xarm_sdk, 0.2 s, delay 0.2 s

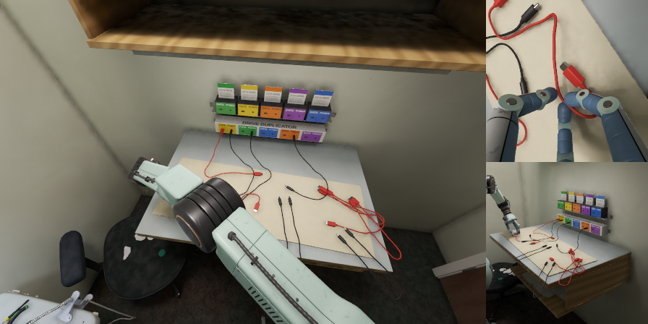R 412 449 851, 17 -48 -86, -29 81 -51, 9, tips 0 -23 147, 8 1 143, -8 0 143. Base. Head 8 50. Camera 47 221 1554, 64 9 -77, 14 -99 0
arm.set_servo_cartesian([412.1, 449.4, 850.8, -149.6, -0.2, -160.1])
arm.set_gripper_position(56)
arm.move_thumb(0.0, -22.9, 146.7)
arm.move_index(7.6, 0.6, 142.7)
arm.move_middle(-7.6, 0.5, 142.8)
base.move(0.0, 0.0, 0.0)
head.move(8.1, 49.9)

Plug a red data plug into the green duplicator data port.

arm.set_servo_cartesian([411.9, 449.2, 844.9, -149.6, -0.1, -160.0])
arm.set_gripper_position(0)
arm.move_thumb(0.0, -23.3, 146.4)
arm.move_index(-1.3, -0.4, 137.8)
arm.move_middle(1.2, -0.8, 137.9)
